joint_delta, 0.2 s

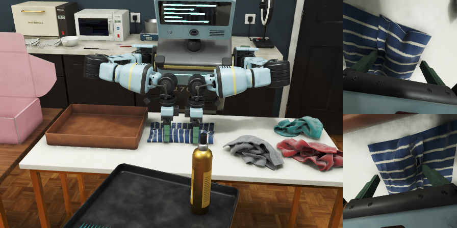R joints 139 29 -99 114 94 -82 -9, 468 -87 820, 8 1 -100, -100 -5 -8, 110. L joints 139 18 -99 107 96 -82 1, 467 25 820, 8 1 -100, 100 5 8, 110. Torso joints 261. Base. Camera 1674 38 1477, -90 -8 -43, -9 100 1

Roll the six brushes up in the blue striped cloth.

R489493503470529489473500 L486500506475526493473500
